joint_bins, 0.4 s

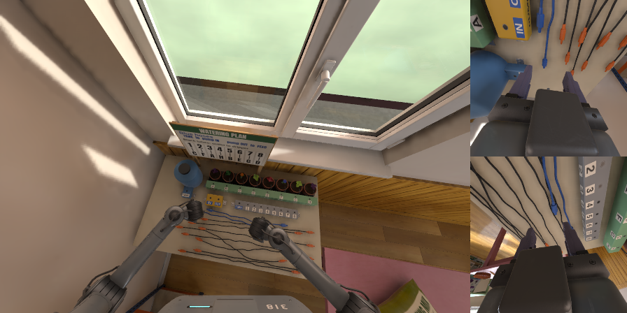R joints -15 22 -42 104 -18 -90 -7, 194 -139 127, -7 -21 -97, 94 -34 0, 57. L joints -8 27 -32 99 -38 -81 -30, 289 217 124, 5 22 -97, -97 25 0, 64. Torso joints 769. Base. Head 0 66. Camera 219 0 1019, 41 0 -91, 0 -100 0

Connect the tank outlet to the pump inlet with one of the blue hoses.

171 105 92 61 134 114 137 60 176 136 47 83 177 124 148 62 128 128 128 128 128 128
